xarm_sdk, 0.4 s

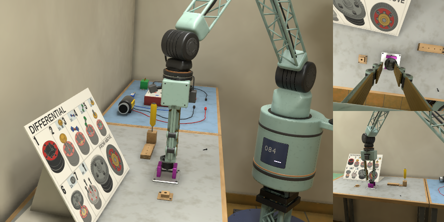R 857 -19 92, 0 0 -100, -82 -57 0, 45. Base. Camera 1839 758 584, -74 -61 -28, -65 76 7
arm.set_servo_cartesian([856.8, -19.0, 92.2, 179.8, 0.0, -55.1])
arm.set_gripper_position(216)
base.move(0.0, 0.0, 0.0)

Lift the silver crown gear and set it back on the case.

arm.set_servo_cartesian([854.5, -20.5, 140.8, 178.6, -0.9, -52.1])
arm.set_gripper_position(308)
